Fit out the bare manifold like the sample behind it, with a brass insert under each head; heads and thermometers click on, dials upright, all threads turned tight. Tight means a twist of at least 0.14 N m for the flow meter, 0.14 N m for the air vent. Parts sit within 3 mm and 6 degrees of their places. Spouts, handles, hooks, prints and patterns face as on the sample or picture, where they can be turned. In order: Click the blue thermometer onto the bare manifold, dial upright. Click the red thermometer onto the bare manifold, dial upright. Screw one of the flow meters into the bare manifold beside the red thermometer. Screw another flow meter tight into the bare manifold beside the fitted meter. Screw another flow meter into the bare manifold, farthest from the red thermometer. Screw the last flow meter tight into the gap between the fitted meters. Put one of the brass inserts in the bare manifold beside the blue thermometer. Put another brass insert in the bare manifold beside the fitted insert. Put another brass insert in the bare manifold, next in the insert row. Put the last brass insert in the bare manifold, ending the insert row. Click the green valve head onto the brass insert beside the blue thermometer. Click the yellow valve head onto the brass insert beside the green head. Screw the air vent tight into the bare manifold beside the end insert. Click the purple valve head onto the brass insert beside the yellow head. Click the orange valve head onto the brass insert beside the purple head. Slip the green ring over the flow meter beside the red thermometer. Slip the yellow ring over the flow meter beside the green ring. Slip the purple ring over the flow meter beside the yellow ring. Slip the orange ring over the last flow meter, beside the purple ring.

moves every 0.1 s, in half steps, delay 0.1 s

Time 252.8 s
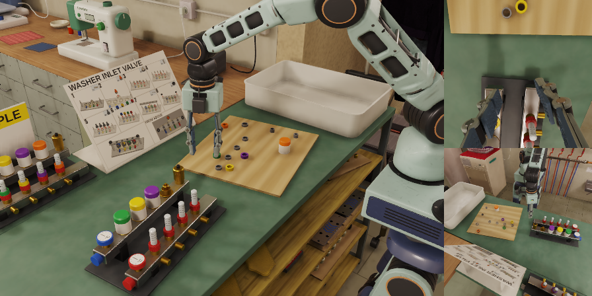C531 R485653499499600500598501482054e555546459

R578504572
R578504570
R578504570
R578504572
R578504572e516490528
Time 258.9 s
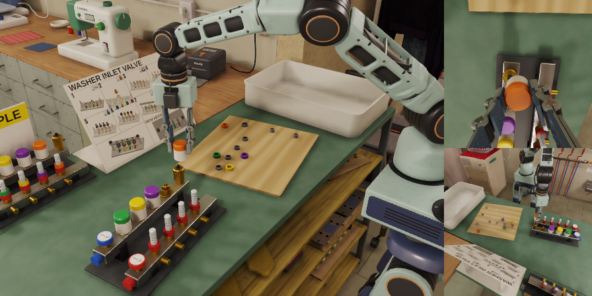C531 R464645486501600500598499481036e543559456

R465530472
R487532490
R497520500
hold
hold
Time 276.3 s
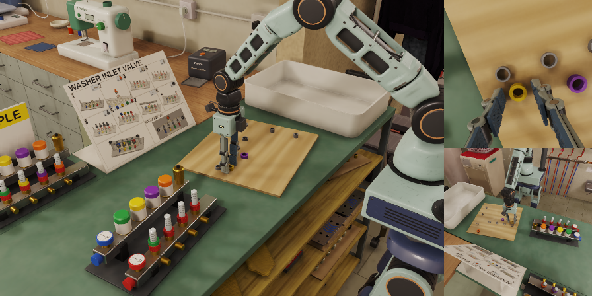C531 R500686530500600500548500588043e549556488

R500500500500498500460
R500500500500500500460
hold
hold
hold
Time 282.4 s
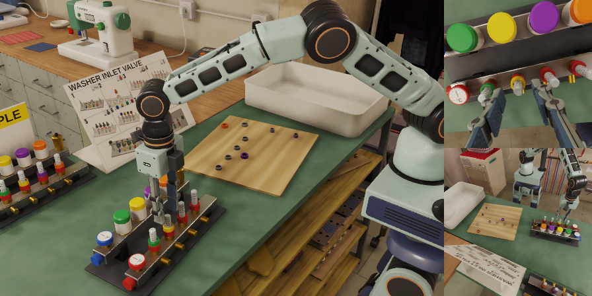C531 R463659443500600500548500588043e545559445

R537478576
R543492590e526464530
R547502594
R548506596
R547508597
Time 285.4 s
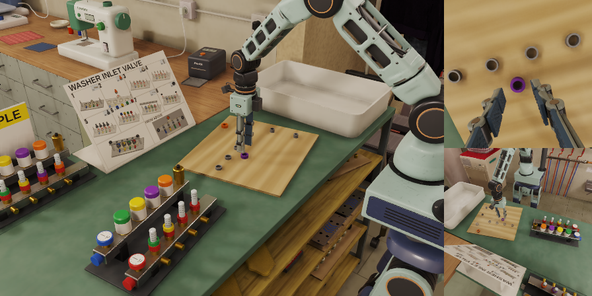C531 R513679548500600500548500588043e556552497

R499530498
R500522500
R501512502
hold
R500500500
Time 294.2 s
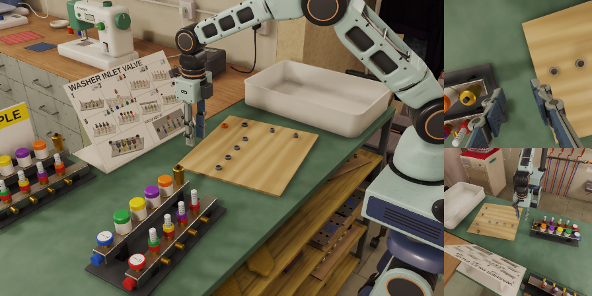C531 R476652517497600501548500588042e551550476

R513500613e491526550
R513500613501500502500
R512500609
R512500611503500503500
R512502611
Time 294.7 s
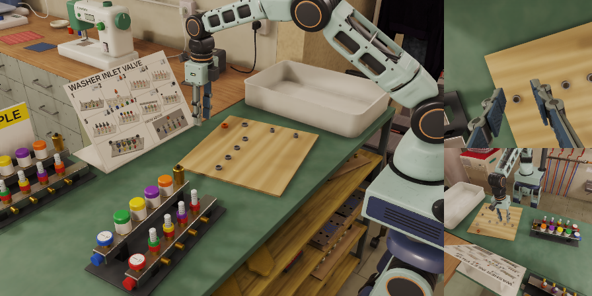C531 R480651547496600502548500588042e549558491

R513506613
R512512611503500503500
R511530604
R510554592
R506574569501500502500
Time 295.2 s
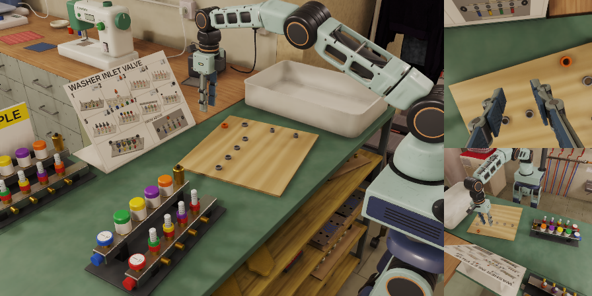C531 R483656577495600503548500588042e549574511

R502586536503500503500
R499578511
R497556500503500503500
R499534498
R499514498
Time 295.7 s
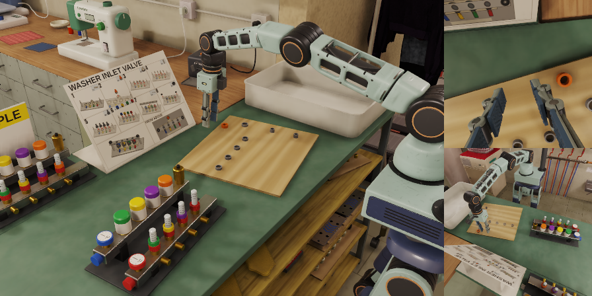C531 R484676584493600504548500588042e548589519

hold
hold
hold
B500498500
B500492500
B500484500
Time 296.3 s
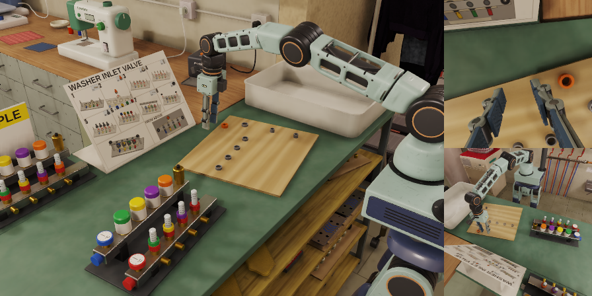C531 R484676584493600504548500588042e548589519

B500477500
B500472500
B500470500
B500471499
B500476499
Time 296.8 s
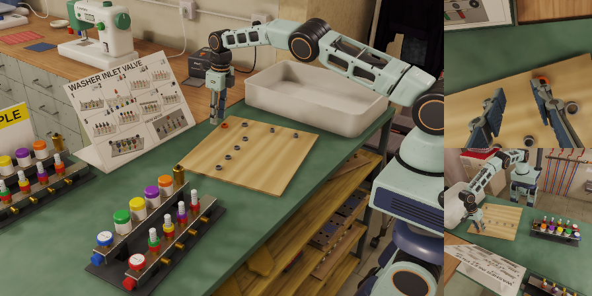C531 R492676595493600504548500588042e558588531

B500483500
B500491500
hold
R500500500
hold
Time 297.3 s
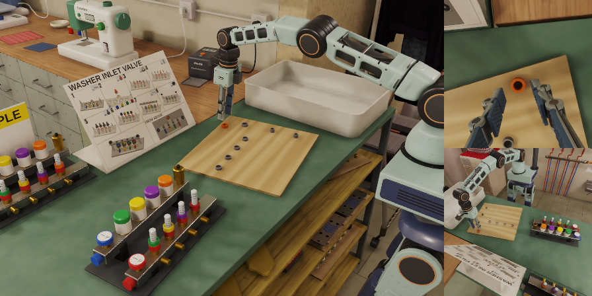C531 R497676600493600504548500588042e561589535

hold
hold
hold
R500512500
R501524502
R501534502
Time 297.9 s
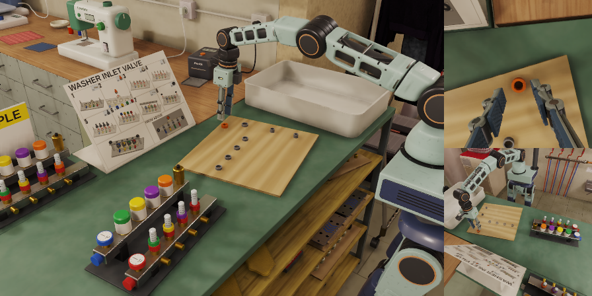C531 R497677600493600504548500588042e561589535

R500534500501500502500
R500530500
R500522500
hold
hold
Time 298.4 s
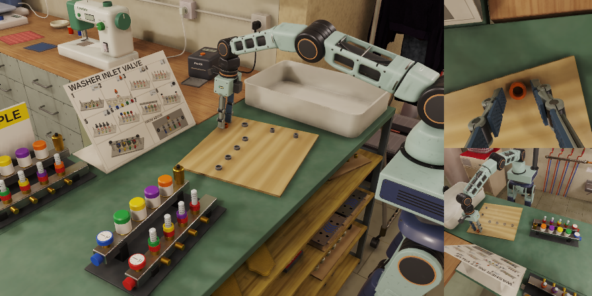C531 R497685600492600505548499588042e560592535

R502500499
hold
hold
R498498501500500500460
R498498501500500500460
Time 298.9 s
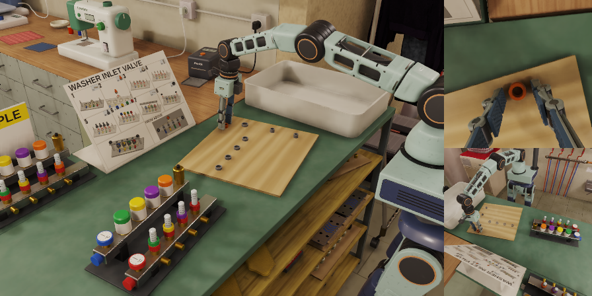C531 R497686600492600505548499588042e560592535

R500500500500500500460
hold
hold
hold
R500498500
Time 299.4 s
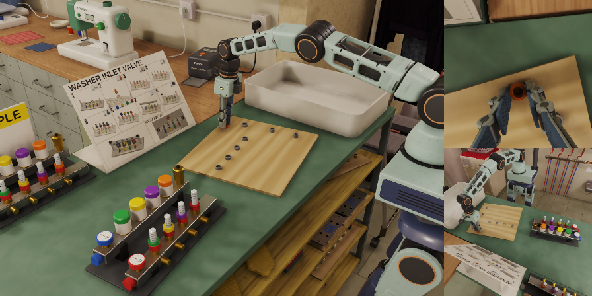C531 R497685600492600505548499588025e560592535

R500484497
R498468491
R495456467
R492456441
R486458417
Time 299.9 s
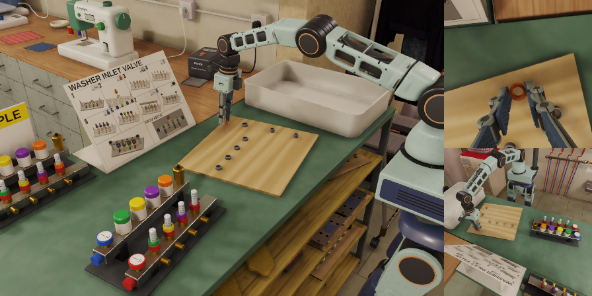C531 R496680597492600505548500588025e560586532

R486466404
R486472398
R485476400
R483478398
R482478397
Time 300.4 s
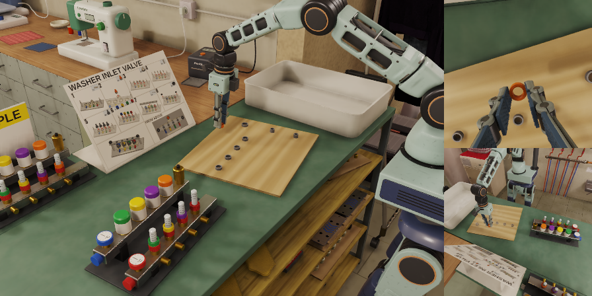C531 R492671572492600505548499588025e559566515

R483478398
R483478398
R483476395e502470435
R483476398
R483478395
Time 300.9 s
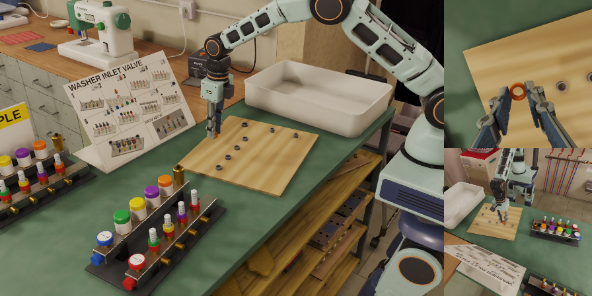C531 R488664543492600505548499588025e560556498

R483478395
R483478398
R485478400
R482478399
R483478398
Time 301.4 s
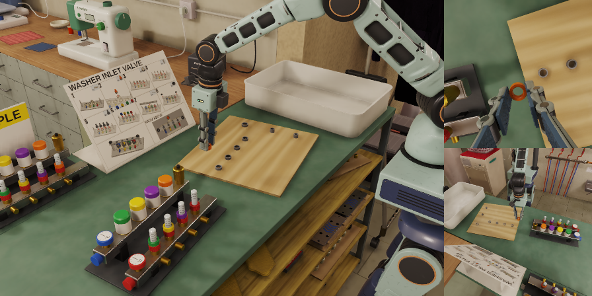C531 R484658515492600505548500588025e563550483

R482478397
R482478397
R483480398
R483484398
R484492405
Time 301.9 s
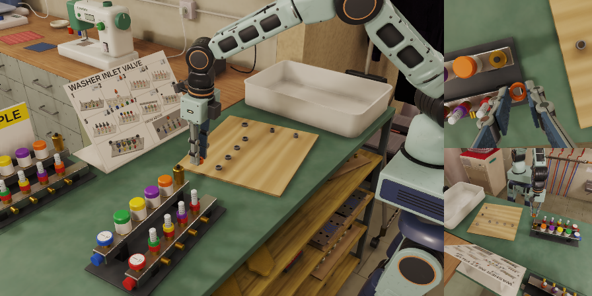C531 R479652487492600505548500588025e564549470

R486502417
R491514444
R495520470500498500500
R497516487
R499506496500500500500
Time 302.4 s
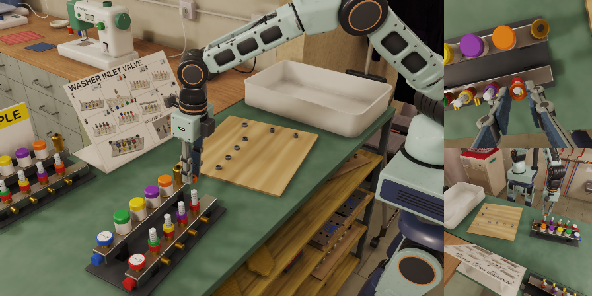C531 R476654468492600505548499588025e563552462

hold
hold
R506512500
R510524496e501504489
R507528496
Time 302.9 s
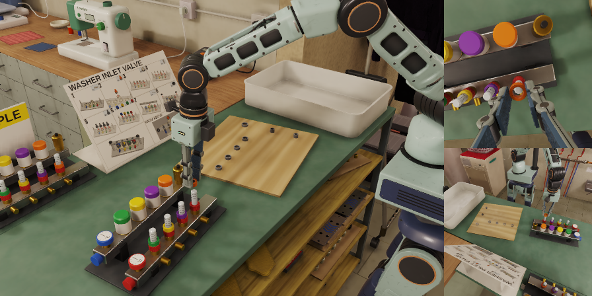C531 R477656467492600505548499588025e563552462

R503524497
R500524500
R500524500
R500522500
R500522500
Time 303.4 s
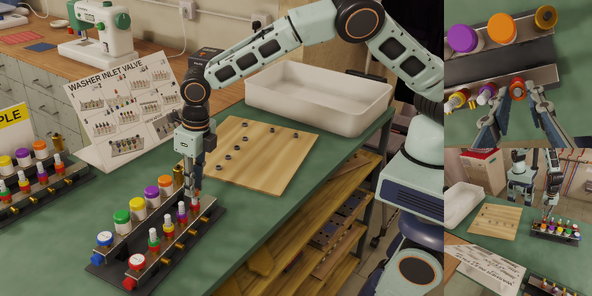C531 R477664467492600505548499588025e561555460

R500522500
R500522500
R500522500
R500520500
R500512500
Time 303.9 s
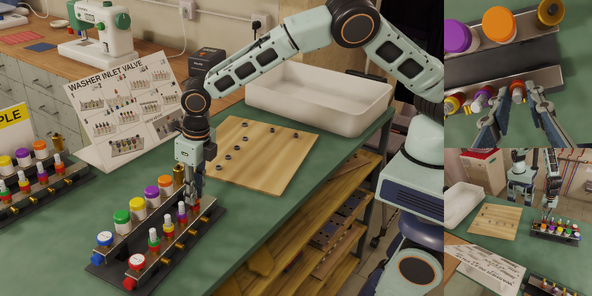C531 R477669467492600505548499588025e560557460

hold
hold
R500500500500500500515
hold
hold
hold
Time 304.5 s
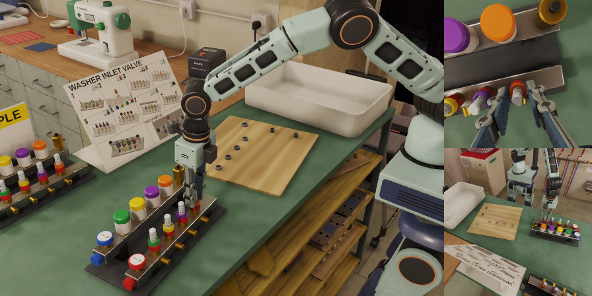C531 R477670467492600505548499588033e559558460

hold
hold
R500490500
R500474500
R500454500
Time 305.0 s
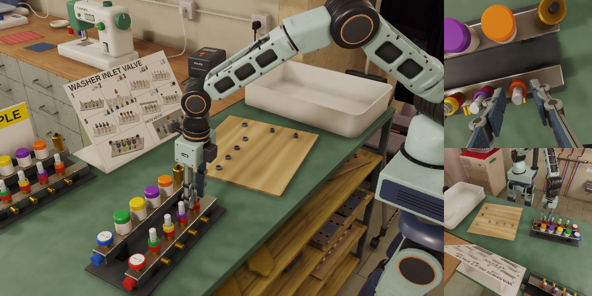C531 R477667467492600505548499588040e560557460

R500438500
R496422495
R491412489498500501500
R486406481497500503500
R479404473496500501500
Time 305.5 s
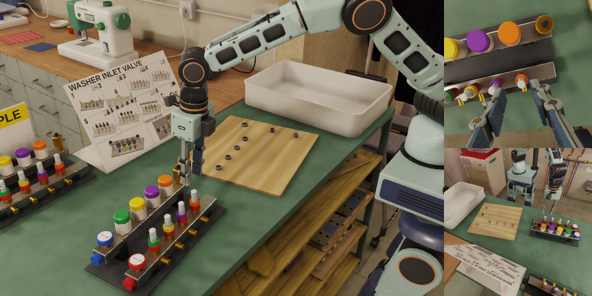C531 R475646465491600504548501588040e566550462

R474404467496500501500
R471406464497500503500
R473412463495500504500
R473418463495500504500
R476438473496500501500
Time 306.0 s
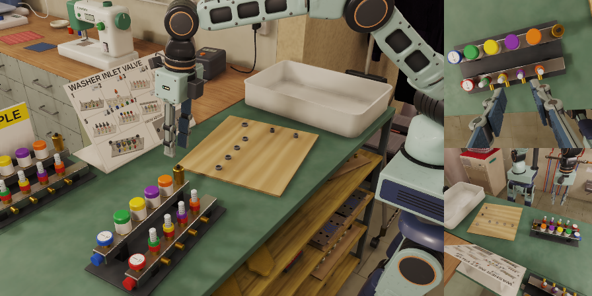C531 R469623456488599500548505588040e565550462

R483456480496500501500
R489474491
R496490495
hold
hold
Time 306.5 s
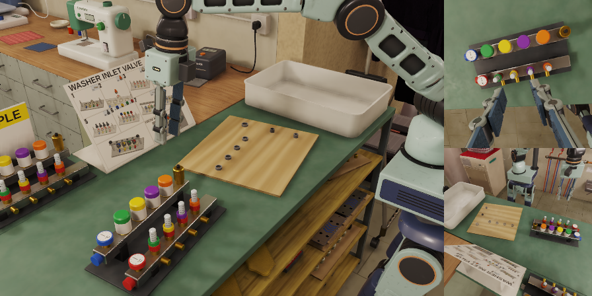C531 R466614452488599498548507588040e562554462

hold
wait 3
R500498500
hold
R500500500
hold
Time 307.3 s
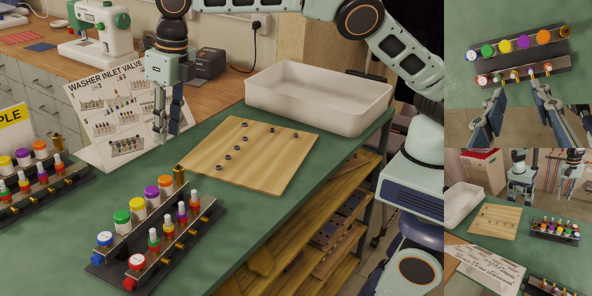C531 R466614452488599498548508588040e562554462

hold
hold
hold
hold
hold
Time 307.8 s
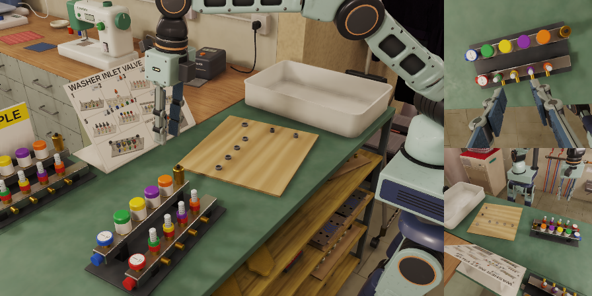C531 R466614452488599498548508588040e562554462

done
